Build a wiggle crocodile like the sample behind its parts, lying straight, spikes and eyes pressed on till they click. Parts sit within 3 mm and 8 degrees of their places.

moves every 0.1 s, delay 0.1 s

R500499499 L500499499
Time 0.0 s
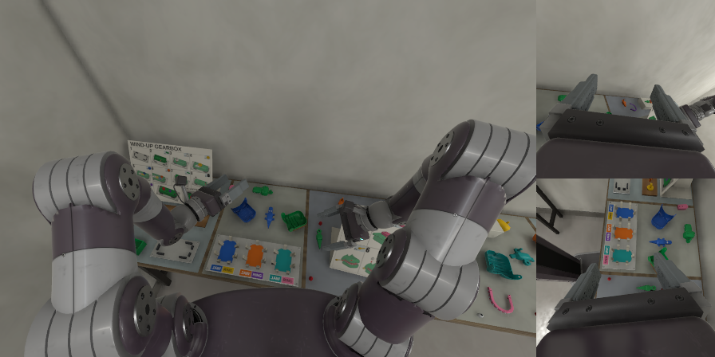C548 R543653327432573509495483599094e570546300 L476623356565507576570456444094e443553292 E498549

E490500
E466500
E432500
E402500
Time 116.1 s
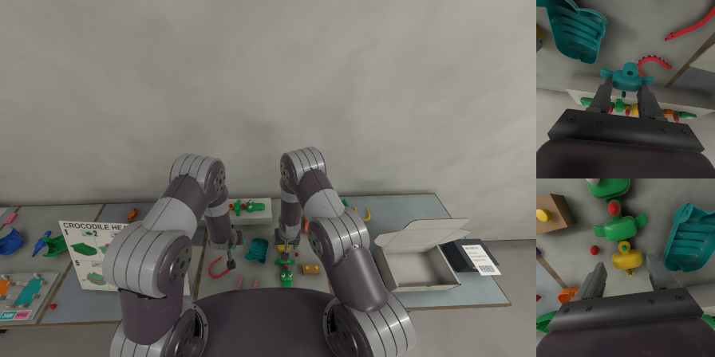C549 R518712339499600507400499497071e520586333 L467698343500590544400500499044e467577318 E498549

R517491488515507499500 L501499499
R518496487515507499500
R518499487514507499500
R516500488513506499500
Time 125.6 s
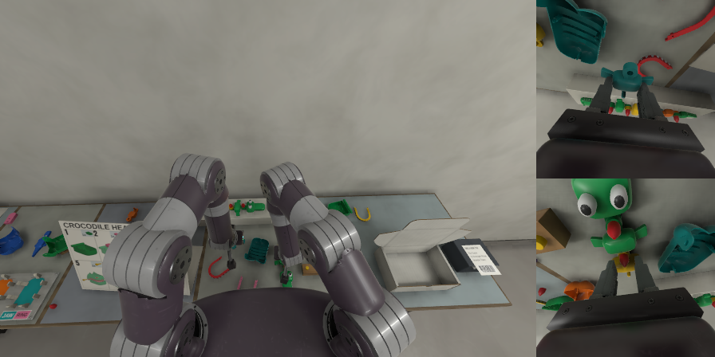C549 R518714335498592540400500495033e509594329 L467698343500590544400500499044e467577318 E498549

R515474504
R526482508501501500500
R538491512501502500500
R546499516500502500500
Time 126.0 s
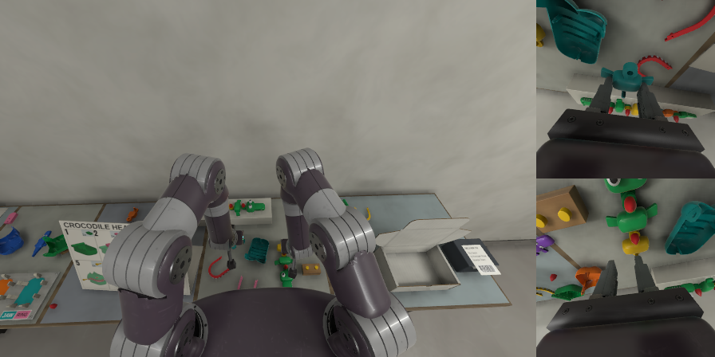C548 R524704337498592540400500495033e518584330 L467698343500590544400501499044e467577318 E498549

R551502517500502499500
R552501517501502499500
R551500516501502499500
R551499516500502499500
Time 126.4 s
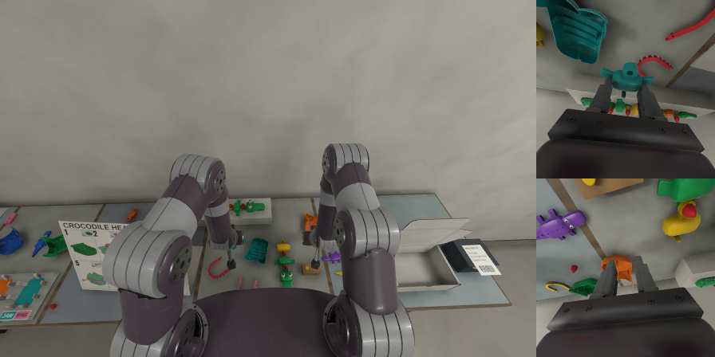C549 R547704345499591540400500498033e544583336 L467698343500590544400501499044e466577318 E498549

R551499516500503499500
R551499517
R548502515500502499500
R543507513500503499500
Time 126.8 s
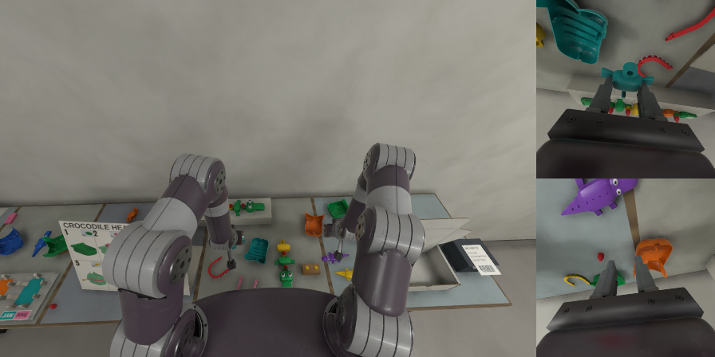C549 R568705353500591541400500501033e568582333 L467698343500590544400500499044e466577318 E498549

R532510510
R520510507
R510507504500501500500
hold
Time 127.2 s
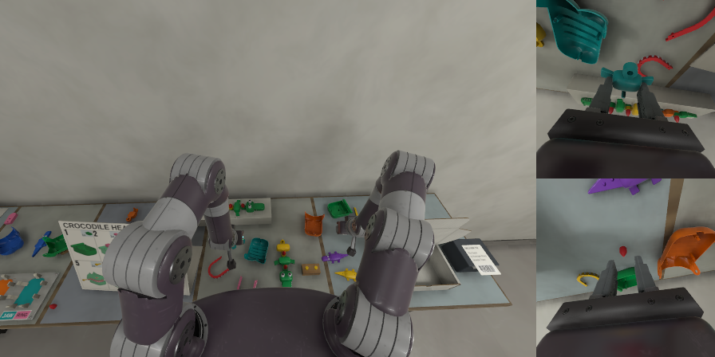C549 R580709357501592540400500503033e579586331 L466698343500590544400500499044e466577318 E498549

hold
hold
hold
hold
R498499499
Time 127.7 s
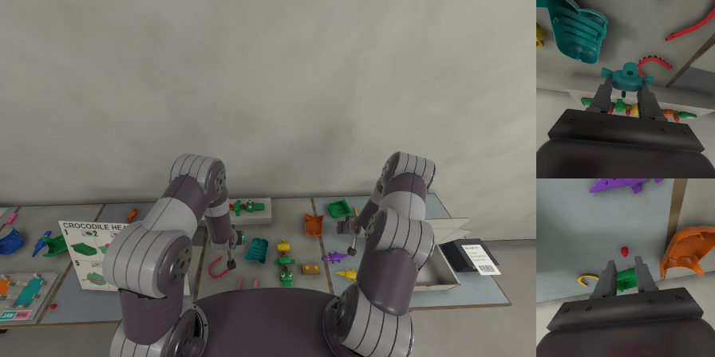C549 R581710358501592540400499504033e579587331 L466698343500590544400500499044e466577318 E498549

hold
hold
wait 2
L500499499
L505495500
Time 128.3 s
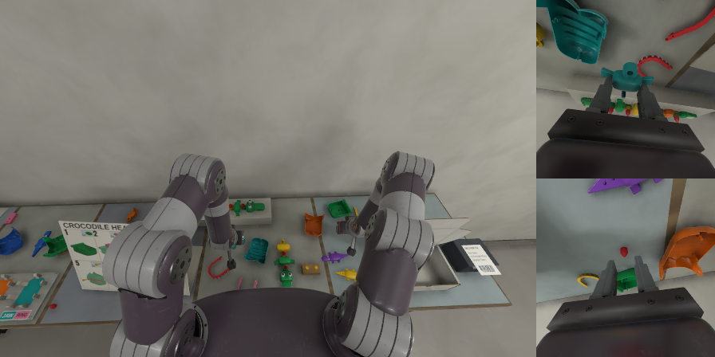C549 R580710358501592540400500504033e579587331 L466698343500590544400500499044e466577318 E498549

L513491503
L525485506500499500500
L536482509
L544485510500499500500
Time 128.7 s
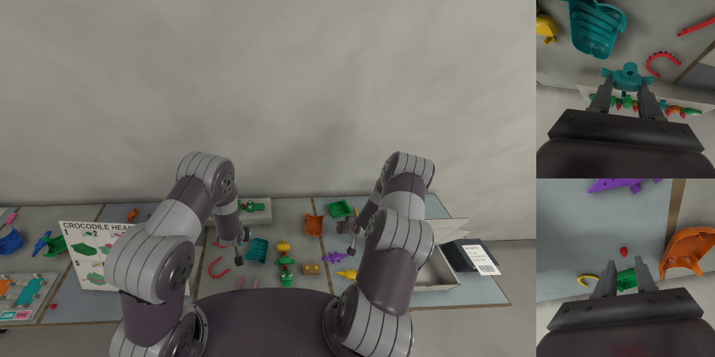C549 R580710358501592540400500504033e579587331 L473695345499590544400500498044e472573315 E498549

L549490511
R499499500 L550496512
L549503512500499499500
L545513511
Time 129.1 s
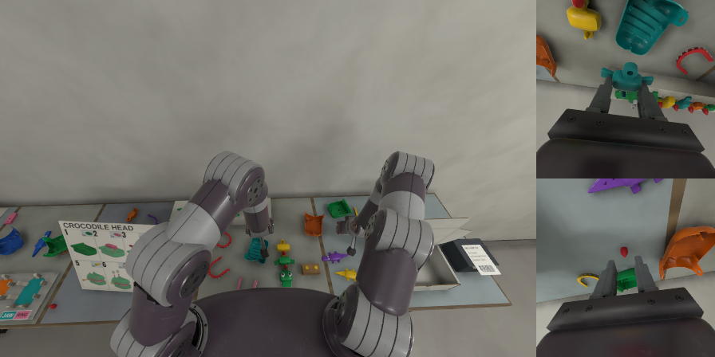C549 R580710358501592540400500504033e579587331 L495691351498590544400499497044e485571312 E498549

L539523509
L532531508
L526534507501499499500
L518528505
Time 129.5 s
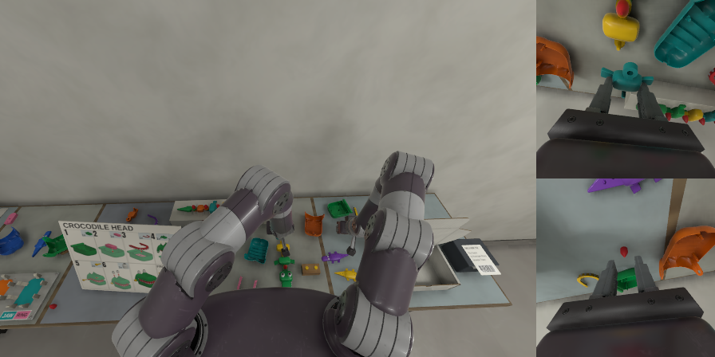C549 R580710358501592540400500504033e579587331 L511702355497590543400499496044e498581313 E498549

L511518503
L504508501
L500502500500500500500
hold
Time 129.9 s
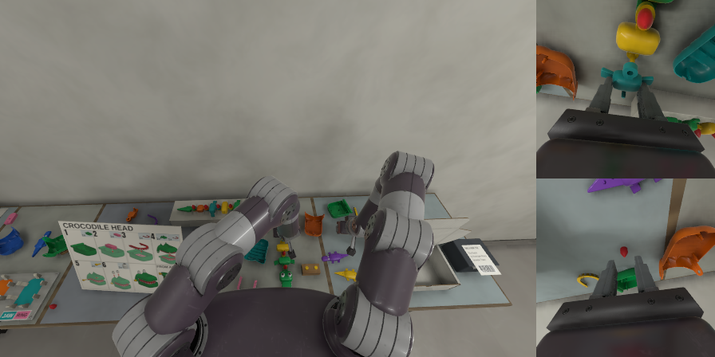C549 R580710358501592540400500504033e578587331 L516709356498590544400500495044e502591314 E498549

L498499499
hold
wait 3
L498499499
hold
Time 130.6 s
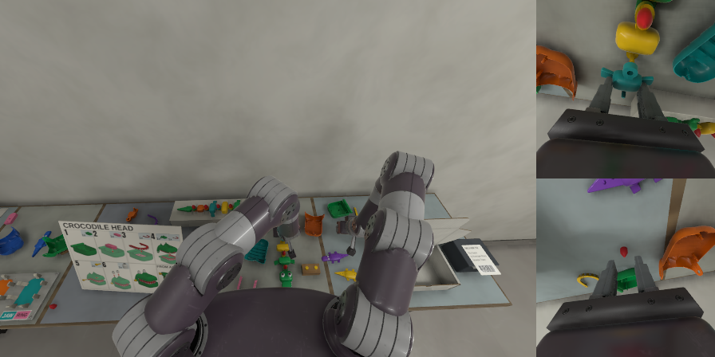C549 R580710358501592540400500504033e579587331 L516709356497590544400500495044e503591314 E498549

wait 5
L498500500
L498502501
L498505501
L498506501
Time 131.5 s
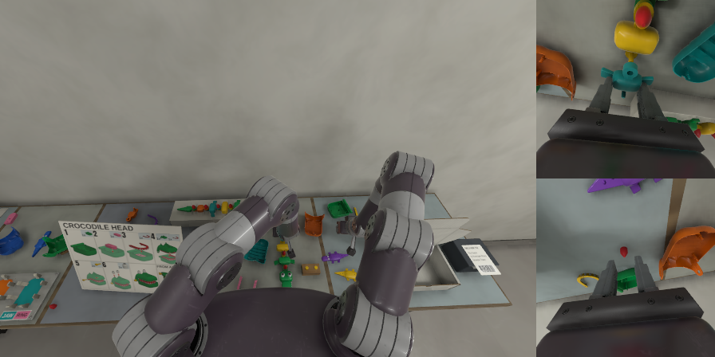C549 R580710358501592540400500504033e579587331 L516710356497590544400500495044e502591315 E498549

L499508500
L499509500
L499511499
L499511499
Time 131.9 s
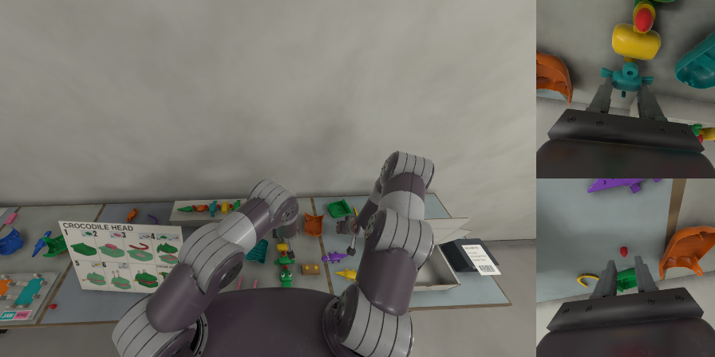C549 R580710358501592540400500504033e579587331 L515713357497590544400499495044e502595315 E498549

L499509499
L499505499
L499502499
hold
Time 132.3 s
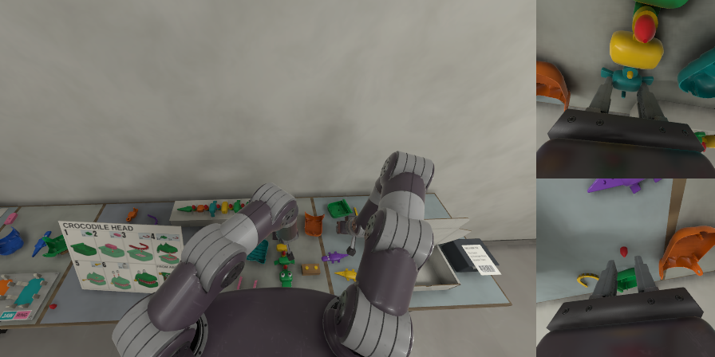C549 R580710358501592540400500504033e579587331 L515718357497590544400500495044e503599316 E498549

hold
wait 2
L499499499500499500519
hold
hold
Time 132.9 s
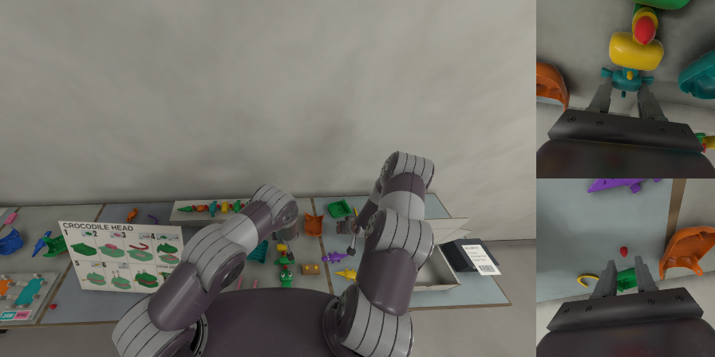C549 R580710358501592540400500504033e579587331 L515718357497590544400500495045e503599316 E498549

hold
R499501500 L499496499
R500504501 L499490499
R500509503 L496479498500502499500
